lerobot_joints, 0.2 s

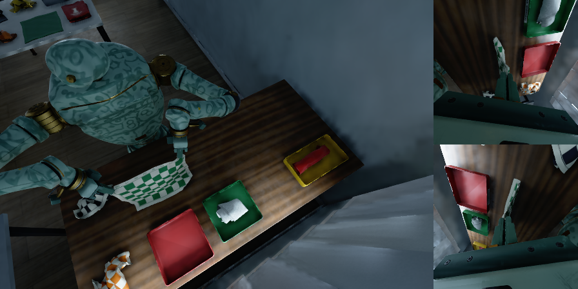R joints 124 54 -95 128 -104 88 114, 436 -154 281, 22 28 -94, -88 -37 -31, 2. L joints 83 40 -46 128 136 -134 20, 434 133 281, 23 -27 -93, 91 -28 30, 2. Torso joints 256. Base. Camera 763 118 1005, -37 21 -91, 50 87 0
{"right_j1.pos": 124.4, "right_j2.pos": 54.3, "right_j3.pos": -94.8, "right_j4.pos": 127.6, "right_j5.pos": -104.3, "right_j6.pos": 87.6, "right_j7.pos": 114.2, "right_grip.pos": 2, "left_j1.pos": 83.0, "left_j2.pos": 39.9, "left_j3.pos": -46.4, "left_j4.pos": 127.7, "left_j5.pos": 135.7, "left_j6.pos": -133.7, "left_j7.pos": 20.2, "left_grip.pos": 2, "t1.pos": 255.5, "forward.pos": 0.0, "left.pos": 0.0, "turn_left.pos": 0.0}

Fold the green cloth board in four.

{"right_j1.pos": 122.8, "right_j2.pos": 54.4, "right_j3.pos": -95.4, "right_j4.pos": 128.8, "right_j5.pos": -103.4, "right_j6.pos": 88.1, "right_j7.pos": 116.6, "right_grip.pos": 3, "left_j1.pos": 81.3, "left_j2.pos": 40.1, "left_j3.pos": -47.3, "left_j4.pos": 128.7, "left_j5.pos": 137.2, "left_j6.pos": -133.8, "left_j7.pos": 23.0, "left_grip.pos": 3, "t1.pos": 256.4, "forward.pos": 0.1, "left.pos": -0.1, "turn_left.pos": 0.0}
